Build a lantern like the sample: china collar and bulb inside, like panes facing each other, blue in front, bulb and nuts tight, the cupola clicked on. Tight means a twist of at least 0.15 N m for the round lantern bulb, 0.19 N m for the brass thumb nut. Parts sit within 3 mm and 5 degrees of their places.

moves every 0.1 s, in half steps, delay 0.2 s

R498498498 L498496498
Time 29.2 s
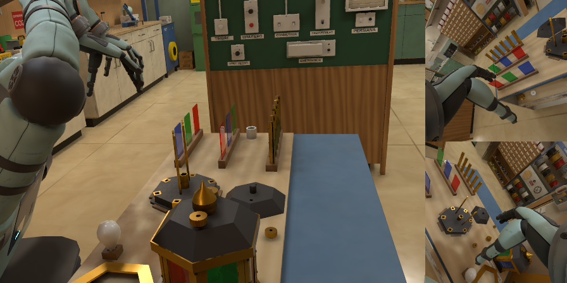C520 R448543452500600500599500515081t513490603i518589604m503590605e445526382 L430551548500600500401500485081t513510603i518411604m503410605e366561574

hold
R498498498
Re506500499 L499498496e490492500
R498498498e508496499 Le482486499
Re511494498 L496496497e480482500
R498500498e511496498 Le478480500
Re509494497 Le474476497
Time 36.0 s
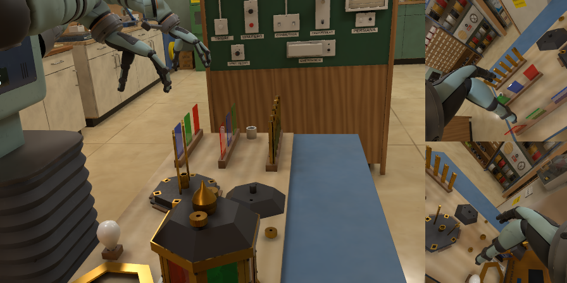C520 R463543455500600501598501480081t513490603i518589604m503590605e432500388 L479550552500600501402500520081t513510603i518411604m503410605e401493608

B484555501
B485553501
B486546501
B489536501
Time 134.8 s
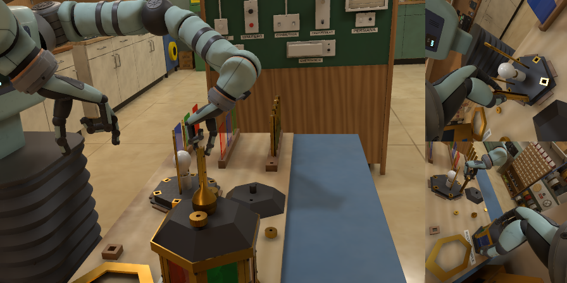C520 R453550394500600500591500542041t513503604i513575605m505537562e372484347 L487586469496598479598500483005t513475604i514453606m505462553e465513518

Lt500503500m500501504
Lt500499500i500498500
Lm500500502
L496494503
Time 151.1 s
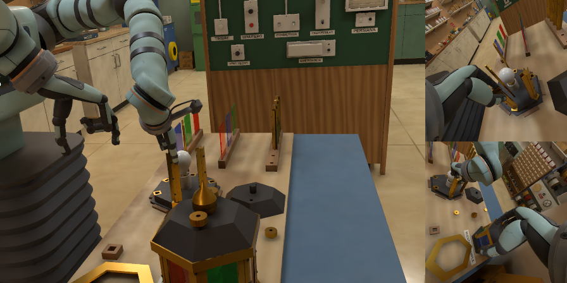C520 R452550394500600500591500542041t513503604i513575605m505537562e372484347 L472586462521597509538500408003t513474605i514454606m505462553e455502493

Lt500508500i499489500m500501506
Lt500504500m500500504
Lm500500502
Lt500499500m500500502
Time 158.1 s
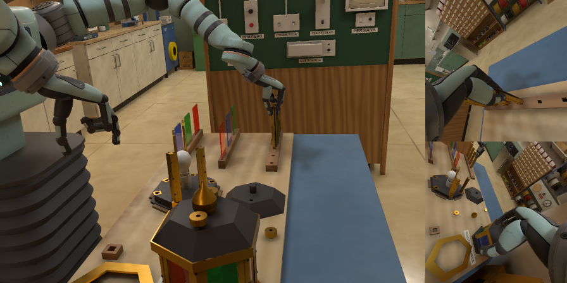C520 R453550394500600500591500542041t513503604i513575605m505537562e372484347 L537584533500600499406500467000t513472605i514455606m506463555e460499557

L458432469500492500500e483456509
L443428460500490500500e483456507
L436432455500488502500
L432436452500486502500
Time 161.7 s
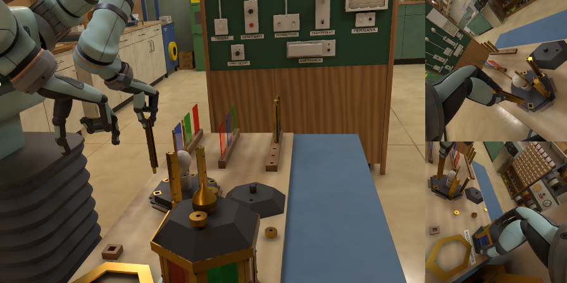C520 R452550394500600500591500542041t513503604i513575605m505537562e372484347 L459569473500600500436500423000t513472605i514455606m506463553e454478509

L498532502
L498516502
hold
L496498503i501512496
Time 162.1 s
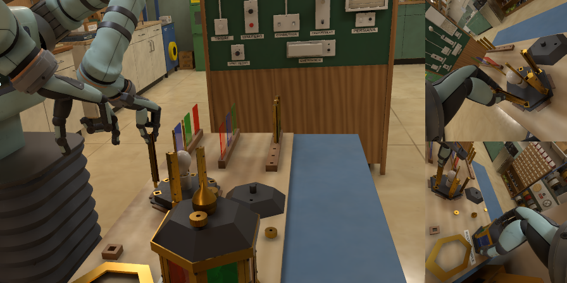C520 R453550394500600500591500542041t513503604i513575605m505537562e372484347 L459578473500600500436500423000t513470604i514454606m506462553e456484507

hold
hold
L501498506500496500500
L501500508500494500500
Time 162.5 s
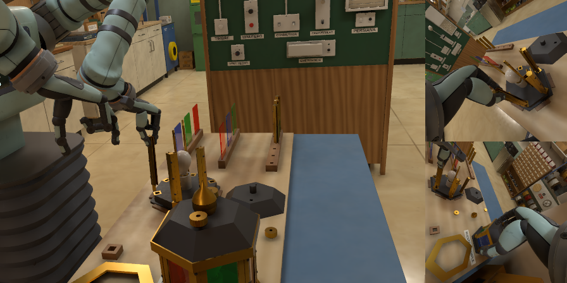C520 R452550394500600500591500542041t513503604i513575605m505537562e372484347 L459579473500600500436500423000t513471604i514455606m506462552e456485506

L502502510500494500500
L500502510500494500500
L500502510498494500500
L500502510498496500500
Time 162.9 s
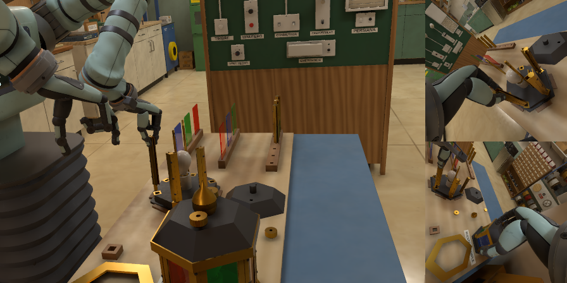C520 R452550394500600500591500542041t513503604i513575605m505537562e372484347 L459580474500600500438500421000t513471604i514455606m506462552e457485507

L499500506500498500500
hold
hold
L500496500
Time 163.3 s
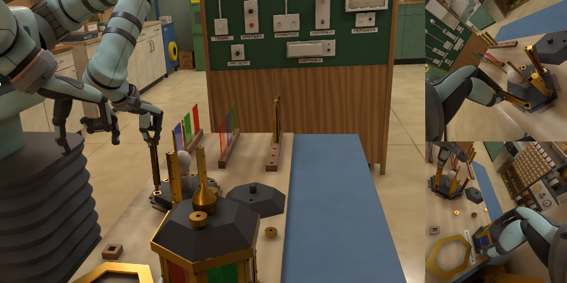C520 R452550394500600500591500542041t513503604i513575605m505537562e372484347 L460581476500600499441499419000t513471604i514455606m506462552e458486508

L500496500500502500500
L500498498
L500498498500502498500
L500496498500502498500
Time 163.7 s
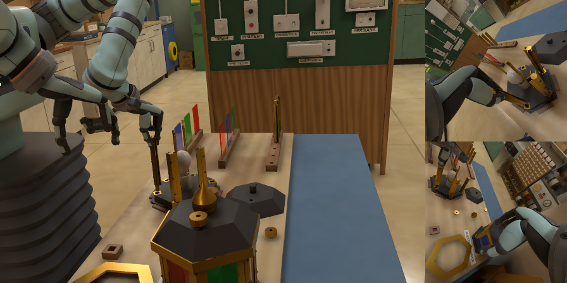C520 R452550394500600500591500542041t513503604i513575605m505537562e372484347 L460580475500600500441500420000t513471604i514455606m506462552e457486508

L498496498500502500500
hold
hold
hold
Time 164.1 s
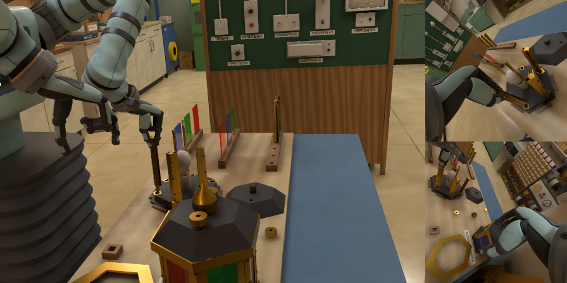C520 R452550394500600500591500542041t513503604i513575605m505537562e372484347 L460580474500600500439500420000t513471604i514455606m506462552e457486507

hold
hold
L499498504
hold
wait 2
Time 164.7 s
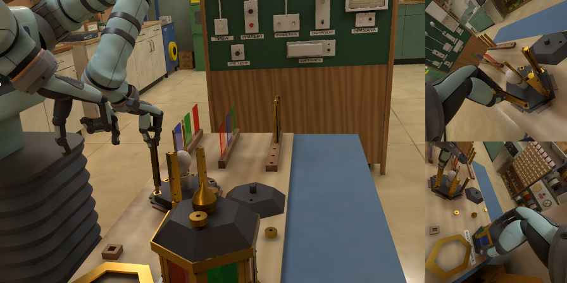C520 R452550394500600500591500542041t513503604i513575605m505537562e372484347 L460581474500600500439500421000t513471604i514455606m506462552e457486507

L498496502500502500500
hold
L498498502
L498502502
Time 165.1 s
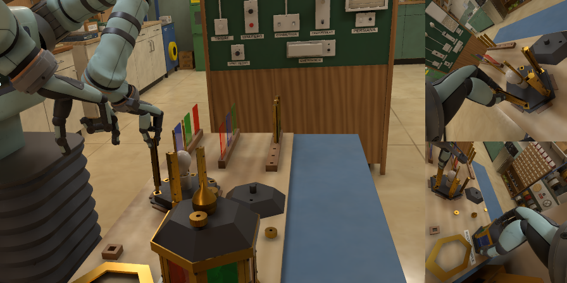C520 R452550394500600500591500542041t513503604i513575605m505537562e372484347 L460580474500600500439500421000t513471604i514455606m506462552e457486507

L498506500
L498506500
L498506500
L498508498
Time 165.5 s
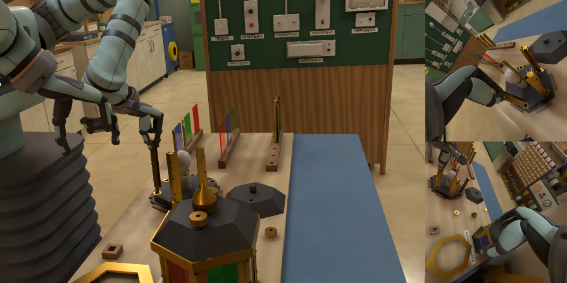C520 R452550394500600500591500542041t513503604i513575605m505537562e372484347 L460582474500600500439500421000t513471604i514455606m506462552e457487506

L497508496
L495506497
L495506497t503489497i501509497
L497506496
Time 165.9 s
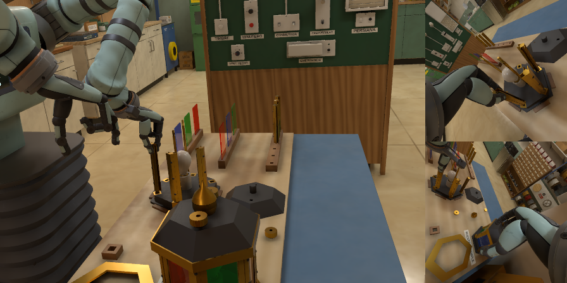C520 R452550394500600500591500542041t513503604i513575605m505537562e372484347 L460584473500600500439500421000t513471604i514455606m506462552e457489505

L498504498
L498500502
hold
L498498502
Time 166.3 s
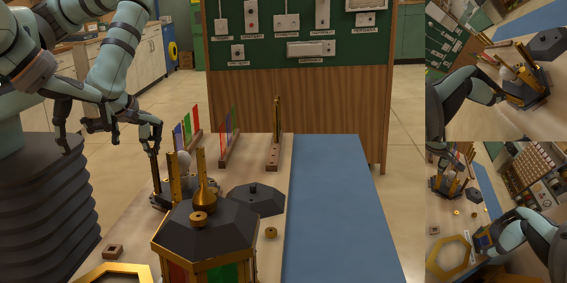C520 R452550394500600500591500542041t513503604i513575605m505537562e372484347 L459585472500600500439500421000t514471604i514455606m506462552e457490504

hold
Lt501495499i501505499
Lt500501500i500499500
hold
Lt500501500i499498501
Lt500501500i499497501
Lt500502499i499496500
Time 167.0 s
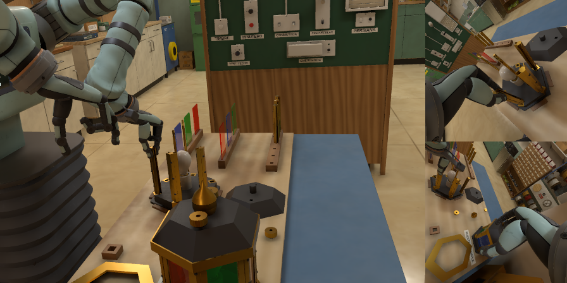C520 R452550394500600500591500542041t513503604i513575605m505537562e372484347 L459585472500600500439500421002t514474605i514456606m506462552e457490504

Lt500507500i499487500m500501504
Li499487500m500502506
Lt499503500i499490499m500501507
Lt499499500i500498499
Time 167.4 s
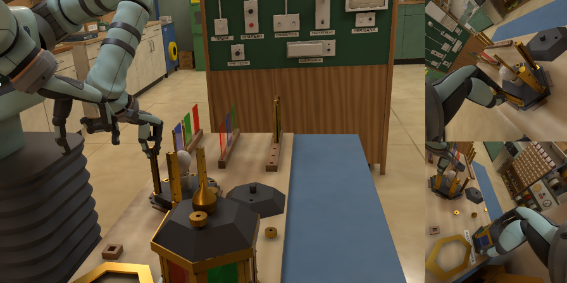C520 R452550394500600500591500542041t513503604i513575605m505537562e372484347 L459586472500600500439500421007t513476604i513451607m506462553e457490504

Lm500499503
Lm500500502
L498486502
L498466502m499500502
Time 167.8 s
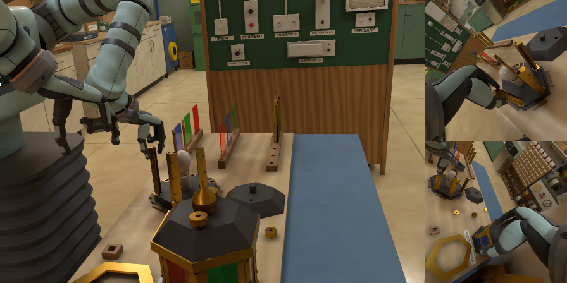C520 R452550394500600500591500542041t513503604i513575605m505537562e372484347 L459586472500600500439500421013t513479605i513442606m506463560e457490504

L498448502
L498436502m500500501
L498426502
L498414502
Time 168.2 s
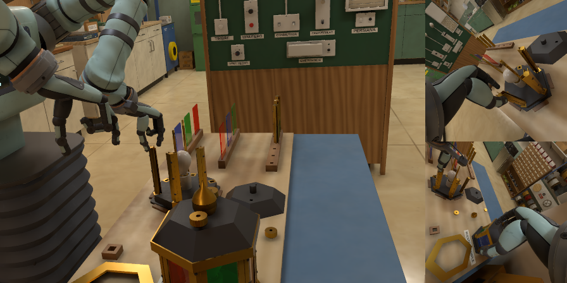C520 R453550394500600500591500542041t513503604i513575605m505537562e372484347 L459579472500600500439500421012t513478605i513443606m505464562e456485506

L498408502
L498408502
L498420502
L498442502
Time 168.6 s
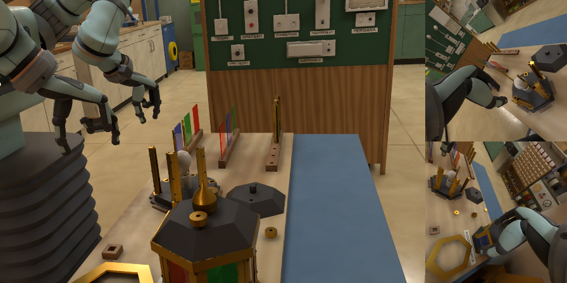C520 R452550394500600500591500542041t513503604i513575605m505537562e372484347 L459562472500600499439500421012t513478605i513443606m505464562e452472511

L498464502
L498484502500500500500
hold
hold
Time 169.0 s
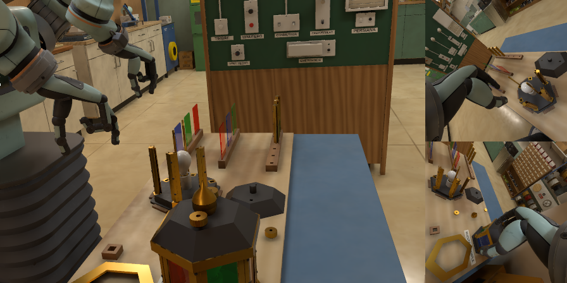C520 R452550394500600500591500542041t513503604i513575605m505537562e372484347 L459549472500600500439500421012t513478605i513443606m505464562e447464515

hold
hold
L498502500496500503500
L497508496492498510500
L497512493487498515500e515514515
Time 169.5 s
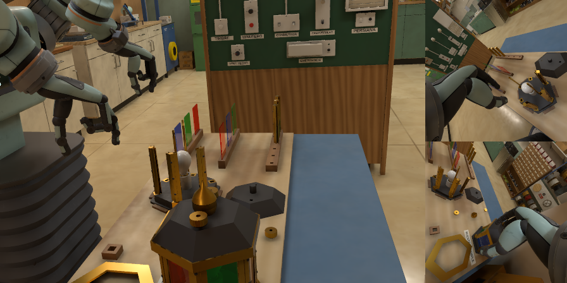C520 R452550394500600500591500542041t513503604i513575605m505537562e372484347 L459548472500600500439500421012t513478605i513443606m505464562e447464515

L495518487481498520500e516514519
L494520481474494523500e517516525
L495522474467492529500e520522533
L498520466457488533500e524528538
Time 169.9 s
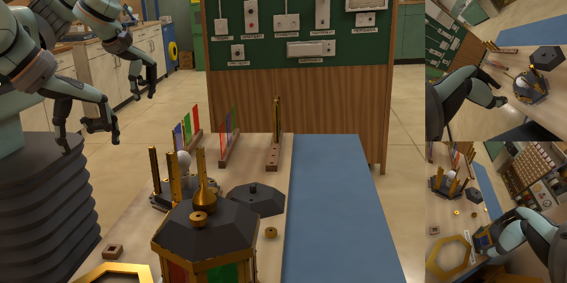C520 R453550394500600500591500542041t513503604i513575605m505537562e372484347 L459551470490599490440486421012t513478605i513443606m505464562e450466518

L502514457449484534500e525534546
L511506451444478535500e526540552
L526496446435470533500e525544558
L547484446426462530500e521544565
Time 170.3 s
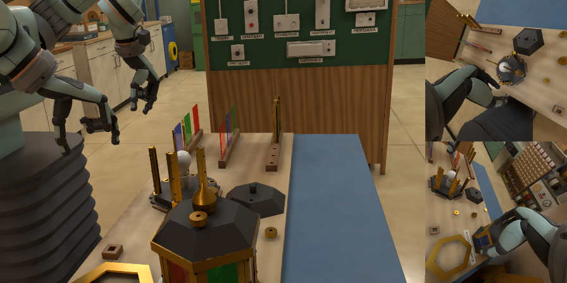C520 R452550394500600500591500542041t513503604i513575605m505537562e372484347 L458556460470587460455450426012t513478605i513443606m505464562e454472526

L573472454422452527500e517550570
L606460470421440521500e514556573
L642452497421428515500e508558576
L672454538422416509500e501560581
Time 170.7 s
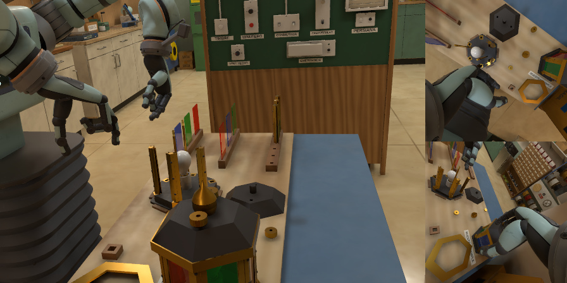C520 R452550394500600500591500542041t513503604i513575605m505537562e372484347 L468552447472546416488411455012t512478605i513443606m505464562e459481539

L698460589429404499500e493558583
L711472647438392494500
L708476695441380499500e483554570
L681466690432380519500
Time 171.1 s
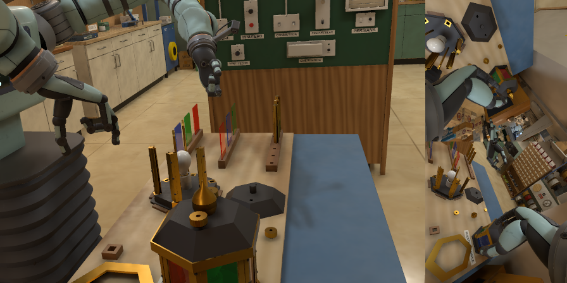C520 R453550394500600500591500542041t513503604i513575605m505537562e372484347 L506541453528493404505401509012t512478605i513443606m505464562e459493555

L641458654420390538500
L609462632407400546500e506528499
L581486627405406549500e507534497
L555510628406410550500e506530497
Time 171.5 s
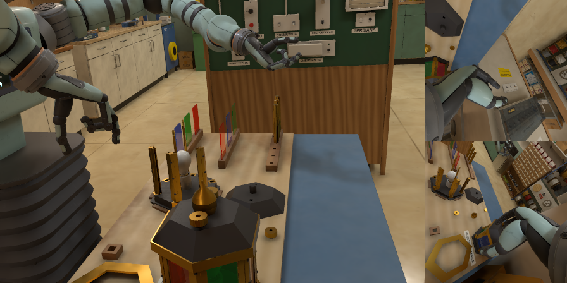C520 R453549394500600500591500542041t513503604i513575605m505537562e371484347 L548534493590469470490417555012t512478605i513443606m505464562e457501565

L531532620406414552500e504528497
L508548606408418554500e505526495
L488556588415426555500e506528497
L476550576427436553500e500522502
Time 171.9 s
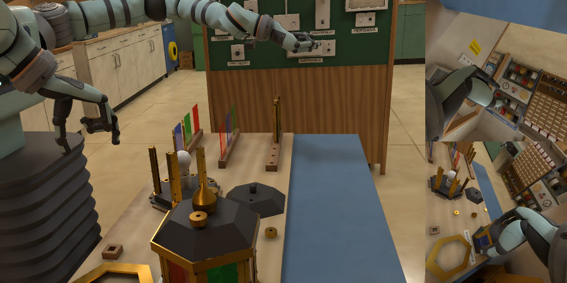C520 R452550394500600500591500542041t513503604i513575605m505537562e372484347 L562537522589513543464462585012t512478605i513443606m505464562e457508566

L466538569440450548500e498516509
L463524560449462544500e494512511
L458516549453474542500e492512514
L460508534454482537500e494510511
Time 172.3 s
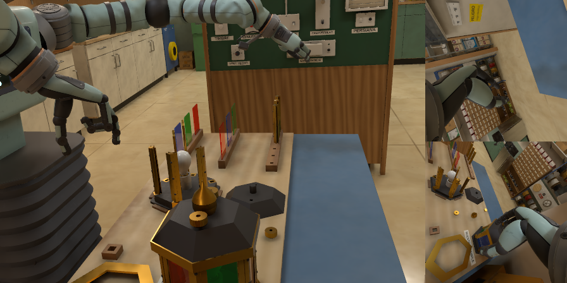C520 R453550394500600500591500542041t513503604i513575605m505537562e372484347 L556550540547570554434487574012t512478605i513443606m505464562e456512568

L463500521455486531500e496510509
L466494513458490526500
L469490510463496521500
L475488507468498516500
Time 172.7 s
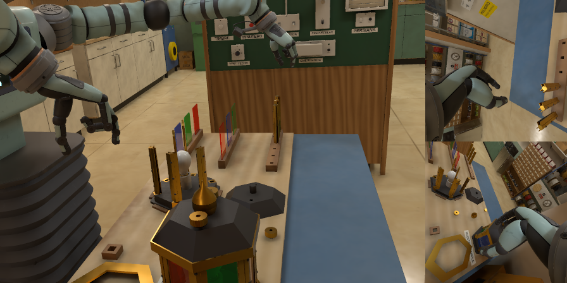C520 R453550394500600500591500542041t513503604i513575605m505537562e372484347 L547554548516594530426492566012t512478605i513443606m505464562e454514571

L480486504474498513500
L484486503480500510500
L488488502487500505500
L492492500494500501500
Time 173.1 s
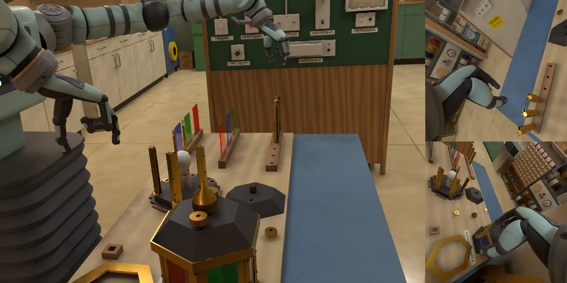C520 R452550394500600500591500542041t513503604i513575605m505537562e372484347 L542552549502600507425498566012t512478605i513443606m505464562e453515574

hold
hold
hold
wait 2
L495496497
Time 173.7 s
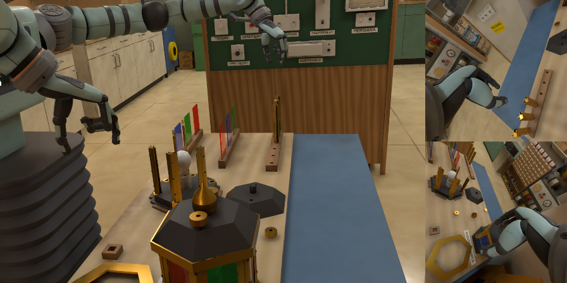C520 R453550394500600500591500542041t513503604i513575605m505537562e372484347 L540551549500600500425500566012t512478605i513443606m505464562e452515574

hold
hold
L498500500498500500500
L498518500t500502500i500498500
L498542498
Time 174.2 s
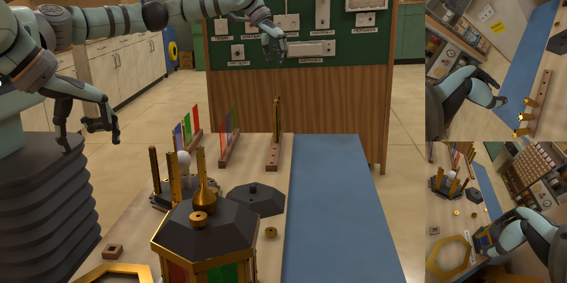C520 R453550394500600500591500542041t513503604i513575605m505537562e372484347 L540551548500600501425500566012t512478605i513443606m505464562e452515575

L498566500
L498580500
L496588501
L496586501
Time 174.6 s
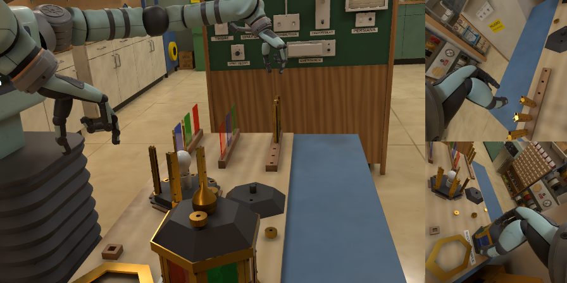C520 R453550394500600500591500542041t513503604i513575605m505537562e372484347 L540560548500600500425500566015t512480605i513441606m505464562e452520574

L496574499
L496558499
L498542500
L498532500
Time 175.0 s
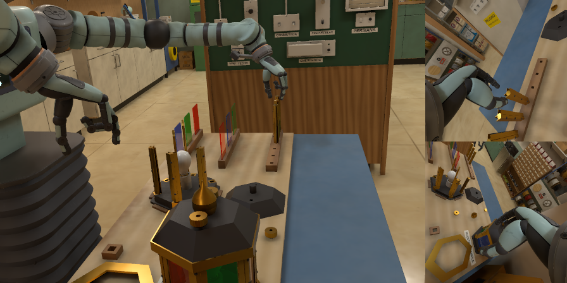C520 R453550394500600500591500542041t513503604i513575605m505537562e372484347 L540579548500600499425500566015t512480605i513441606m505464562e452529573

L498514498
L498502498
hold
L496496501
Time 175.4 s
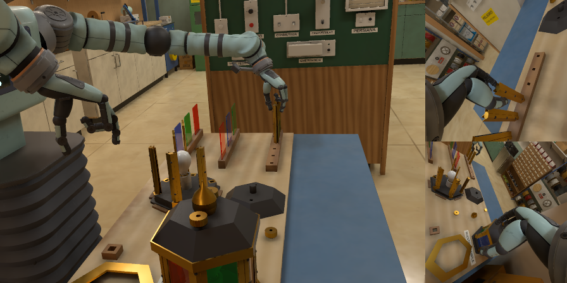C520 R453550394500600500591500542041t513503604i513575605m505537562e372484347 L540587548500600500425500566015t512480605i513441606m505464562e452533571

hold
Lt501496500i500505500
L498496500t500494500i500507500
L500494500t500494500i500507500
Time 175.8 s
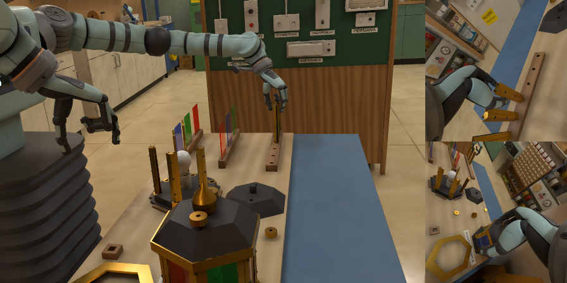C520 R453550394500600500591500542041t513503604i513575605m505537562e372484347 L540587548500600500425500566015t512480605i513441606m505464562e452533571

Lt500495500i501507500
Lt500495500i501507500
Lt500495500i501507500
Lt500495500i501507499
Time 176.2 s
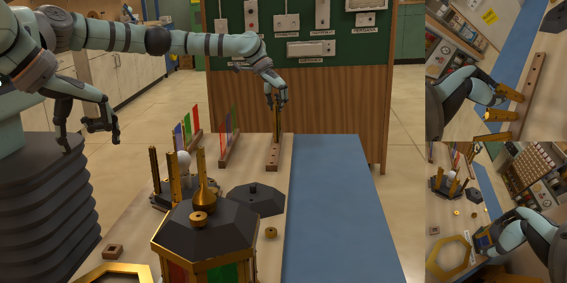C520 R453550394500600500591500542041t513503604i513575605m505537562e372484347 L540587548500600500425500566004t513473605i513450606m505464562e452533570

Lt500498499i500505498
Lt501494497i501508497m500500499
Lt501489496i502511496m500500497
hold
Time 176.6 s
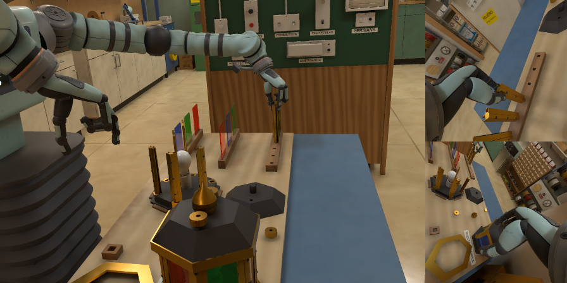C520 R453550394500600500591500542041t513503604i513575605m505537562e372484347 L540586548500600500425500566000t512472605i513454606m505464562e452533570

Lm500500497
Lm500500497
hold
hold
